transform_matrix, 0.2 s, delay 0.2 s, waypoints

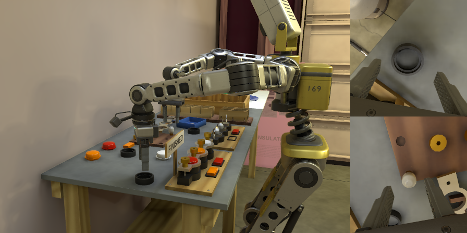R 507 22 84, 0 0 -100, 100 -2 0, 47. L 437 494 67, 0 0 -100, 49 -87 0, 80. Base. Camera 65 1339 417, 30 -93 -22, -95 -31 0
right matrix: 0.018 1.000 0.000 0.507 1.000 -0.018 0.004 0.022 0.004 0.000 -1.000 0.084; gripper: 0.047
left matrix: 0.874 0.485 0.001 0.437 0.485 -0.874 0.000 0.494 0.001 0.000 -1.000 0.067; gripper: 0.080
base: 0.000 0.000 0.000

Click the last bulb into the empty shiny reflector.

right matrix: 0.019 1.000 0.003 0.508 1.000 -0.019 0.009 0.020 0.009 0.003 -1.000 0.049
left matrix: 0.869 0.495 0.004 0.437 0.495 -0.869 0.007 0.494 0.007 -0.004 -1.000 0.067
base: 0.000 0.000 -0.001
